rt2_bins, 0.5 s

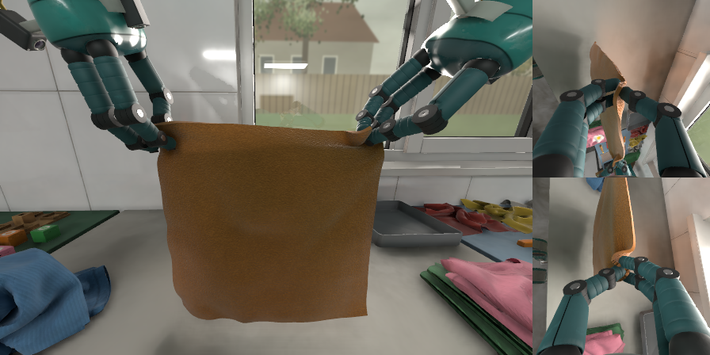R 426 -132 1076, 29 58 -76, 94 0 35, 0, tips 0 -3 141, 12 5 144, -12 7 145. L 428 131 1073, 35 -17 -92, 93 0 36, 0, tips 0 5 142, 12 -9 145, -12 -9 145. Base. Head 0 15. Camera 201 0 1082, 97 0 -26, 0 -100 0

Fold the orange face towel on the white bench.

0 165 128 109 128 128 128 255 128 128 128 128 128 128 128 128 128 165 128 109 128 128 128 255 128 128 128 128 128 128 128 128 128 128 128 128 128 128
